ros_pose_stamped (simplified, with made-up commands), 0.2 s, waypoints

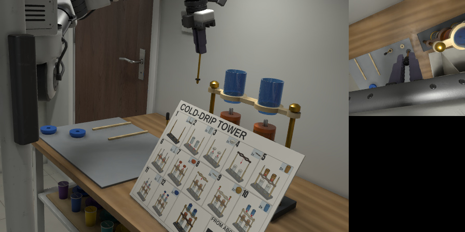R 807 -51 389, 23 -9 -97, -34 -94 1, 10. Base. Camera -218 -710 548, 77 56 -30, 60 -79 8
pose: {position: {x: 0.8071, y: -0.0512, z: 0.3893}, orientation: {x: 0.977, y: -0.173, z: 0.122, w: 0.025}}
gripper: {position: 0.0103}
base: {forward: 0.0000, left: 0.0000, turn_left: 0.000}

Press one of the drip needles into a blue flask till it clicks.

pose: {position: {x: 0.7907, y: -0.1141, z: 0.4608}, orientation: {x: 0.964, y: -0.236, z: 0.120, w: 0.033}}
gripper: {position: 0.0000}
base: {forward: 0.0001, left: -0.0003, turn_left: 0.000}
